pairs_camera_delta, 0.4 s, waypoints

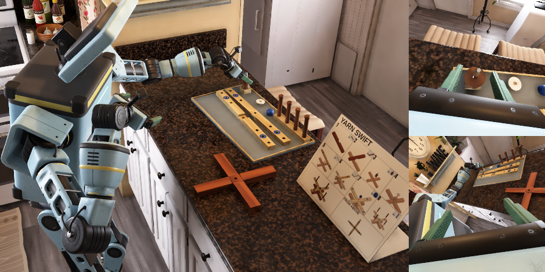R -187 -84 1497, 30 -17 94, 80 59 -15, 110. L 198 -271 2336, 68 39 63, 37 56 -74, 60. Base. Camera 1209, 1 -82 -58

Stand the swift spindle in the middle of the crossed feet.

L: position x=+0 y=+11 z=+8 rotation rx=+0.1 ry=+0.0 rz=-0.1 | base forward=+0 left=+0 turn_left=+0.0
